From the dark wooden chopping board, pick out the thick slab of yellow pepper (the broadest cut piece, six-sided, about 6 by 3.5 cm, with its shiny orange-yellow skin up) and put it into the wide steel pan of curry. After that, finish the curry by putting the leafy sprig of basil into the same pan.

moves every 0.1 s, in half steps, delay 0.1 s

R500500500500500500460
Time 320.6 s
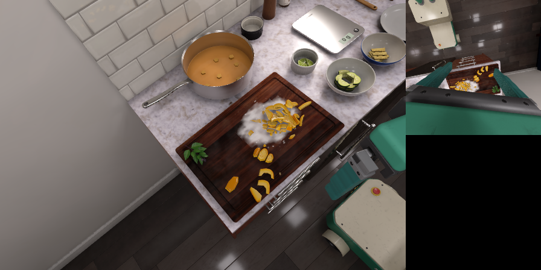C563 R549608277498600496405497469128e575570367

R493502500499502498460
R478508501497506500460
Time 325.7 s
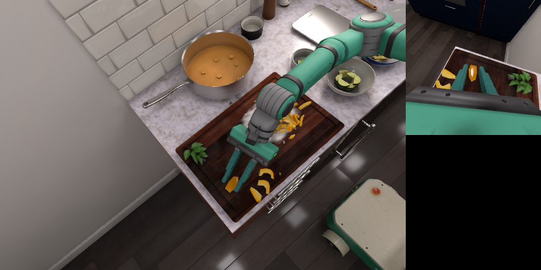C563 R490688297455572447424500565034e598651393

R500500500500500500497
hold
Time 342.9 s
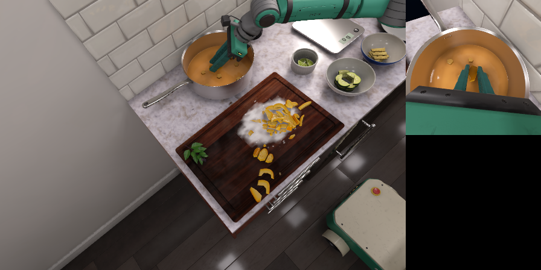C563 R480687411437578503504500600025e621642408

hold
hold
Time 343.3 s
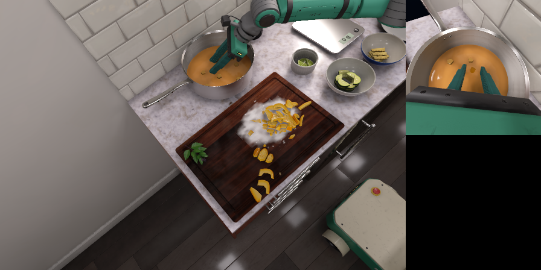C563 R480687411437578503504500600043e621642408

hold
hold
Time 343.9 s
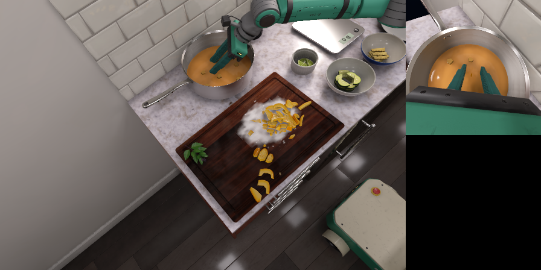C563 R480688411437578503504500600043e621642408

R502486499500502500500
R505470496
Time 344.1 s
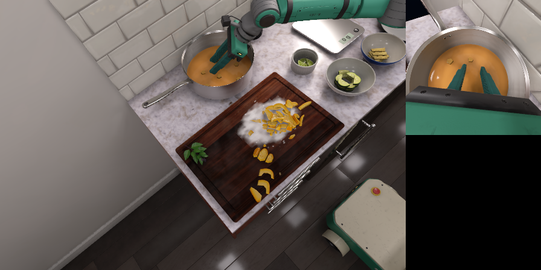C563 R480688411437578503504500600043e621642408

R507448492500504500500
R510428487500506500500
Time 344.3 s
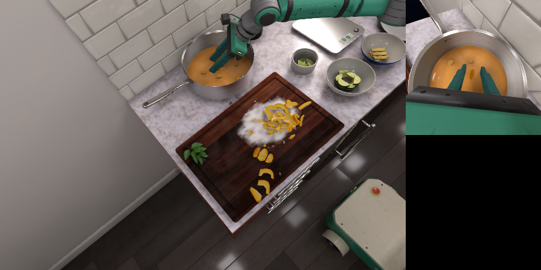C563 R480685411437578503505500600043e621640409

R508416477500508500500
R503412463501510502511
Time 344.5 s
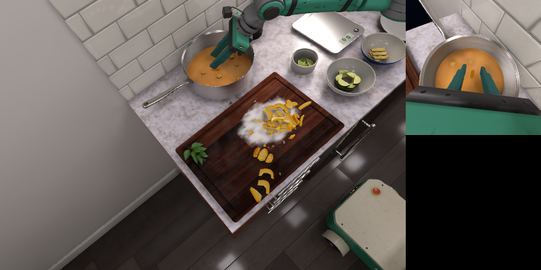C563 R482677410437578505508500600043e622636409

R497426435501512502500
R494452415500516503500
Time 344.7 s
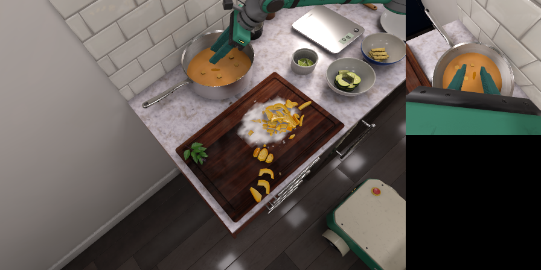C563 R482667407437577508512500599043e622631411

R489478398500516503500e460496487
R487500402500516503500
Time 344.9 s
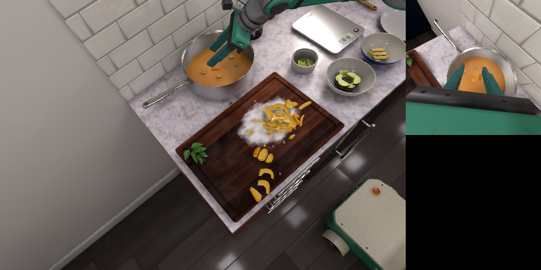C563 R481661396437576511517500598054e618628410

R485510404501516504500
R486516408502516503500
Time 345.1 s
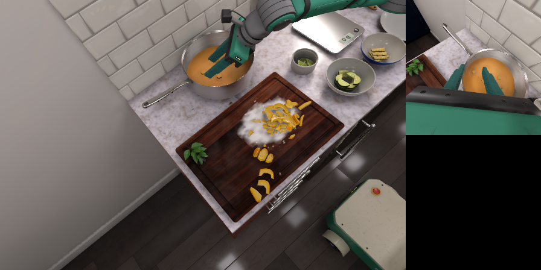C563 R479661383436575516525500597054e611629406

R484516405502514503500
R484514402501514504500
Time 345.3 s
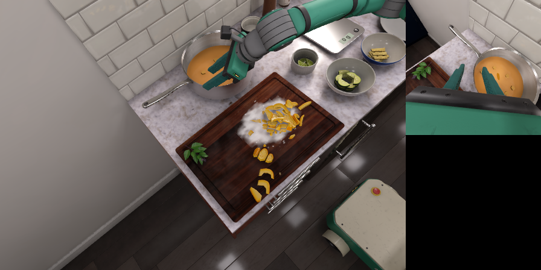C563 R478663375436575520529500596054e607629405

R485516399501514504500
R485516399502514503500
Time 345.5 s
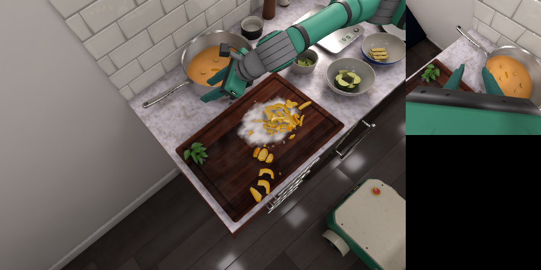C563 R476664364436573523535500594054e601631401

R485518396502514503500
R486522398501514502500
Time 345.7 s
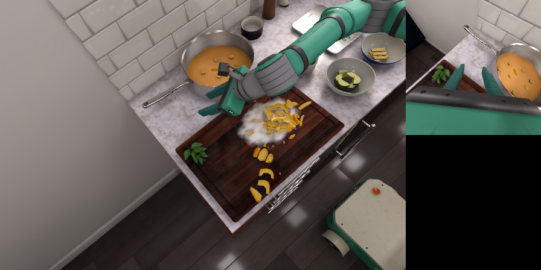C563 R474666350437572529541500591054e588632392

R487528402501514502500
R487534410501514502500
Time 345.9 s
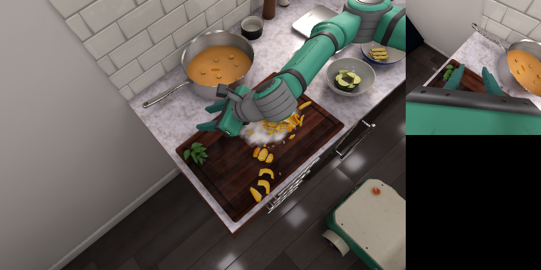C563 R473668342438572531545500589054e584633388

R490538420501512502500e446508438
R493536433501508502500e457486452
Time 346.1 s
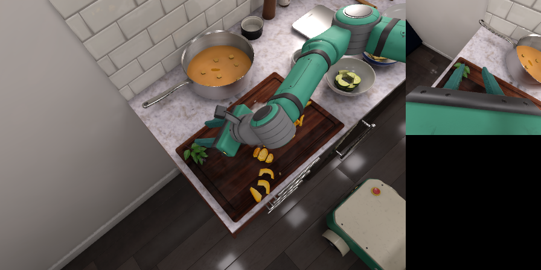C563 R471673329439571536551500586054e574635377

R495528454500504500500e470484467
R498518471500504500500e483498478
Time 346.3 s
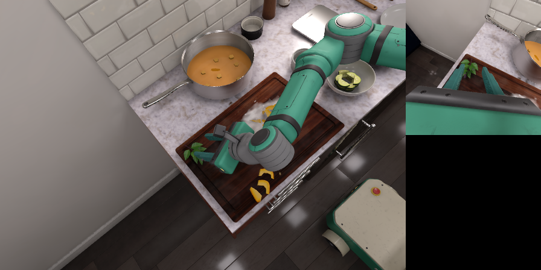C563 R471677323440570538553500585054e570633373

R499508488e493504490
R499504496e499502498
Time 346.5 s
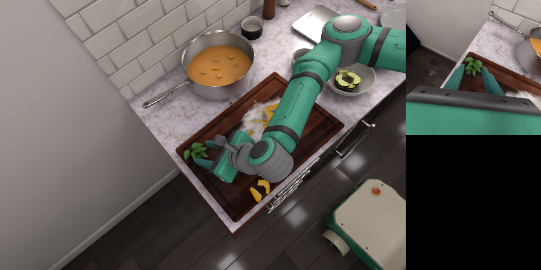C563 R470678321440570538554500584054e569633372

hold
hold
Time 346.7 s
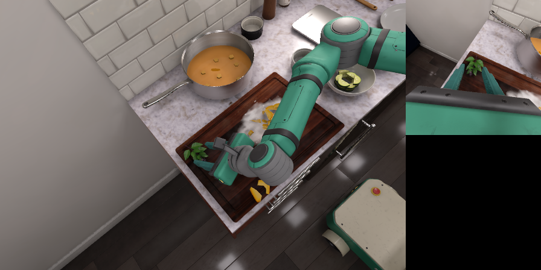C563 R470679320440570539554500584054e569633372

R495506504499500498497
R492514506
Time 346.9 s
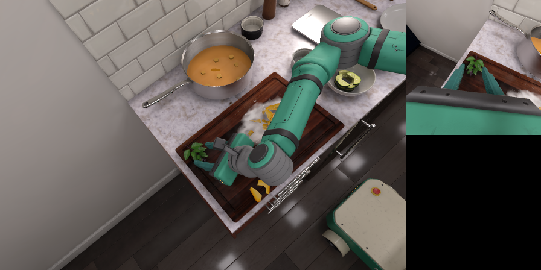C563 R470679320440571538554500584054e569633372

R491518504
R491520504501500502497
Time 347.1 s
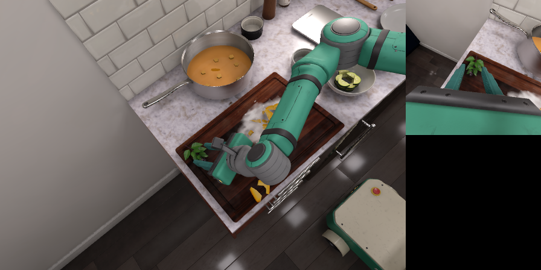C563 R469680321441571538554500584051e569634372

R494522505
R497520502498498501497
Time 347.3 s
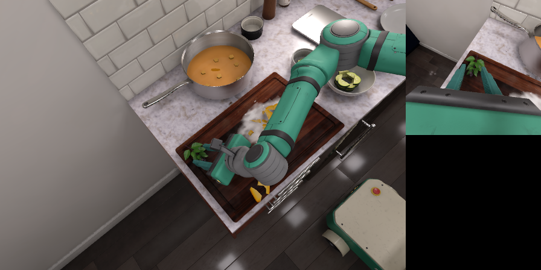C563 R468683321441571538554500584048e569635371

R498510501
R500502500500500500500
